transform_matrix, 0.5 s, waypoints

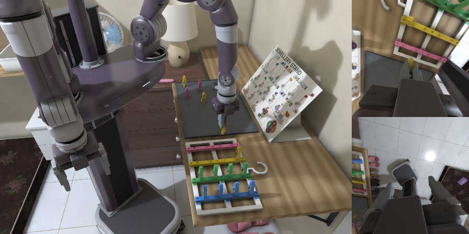R 281 -270 271, 1 0 -100, -34 -94 0, 94. L 354 280 129, 0 1 -100, -55 -84 -1, 11. Base. Camera 743 -407 802, -53 56 -63, 74 67 -3
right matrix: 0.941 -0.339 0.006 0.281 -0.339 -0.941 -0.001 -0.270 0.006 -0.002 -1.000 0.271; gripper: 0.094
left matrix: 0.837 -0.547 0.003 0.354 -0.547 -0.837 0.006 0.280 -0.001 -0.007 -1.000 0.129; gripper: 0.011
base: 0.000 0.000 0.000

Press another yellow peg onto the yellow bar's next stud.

right matrix: 0.941 -0.339 0.006 0.281 -0.339 -0.941 0.000 -0.271 0.006 -0.002 -1.000 0.271
left matrix: 0.732 -0.681 0.007 0.420 -0.682 -0.732 -0.001 0.201 0.006 -0.004 -1.000 0.120; gripper: 0.000
